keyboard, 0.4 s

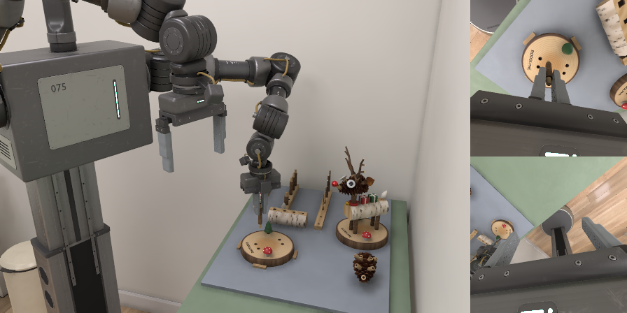R -79 309 756, 0 100 0, -71 0 -70, 110. L 64 666 1183, 0 100 0, 95 0 32, 11. Base. Camera 1662, -1 38 92, 100 2 0

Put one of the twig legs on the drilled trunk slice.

L> a8 f31 s19 e1 x3
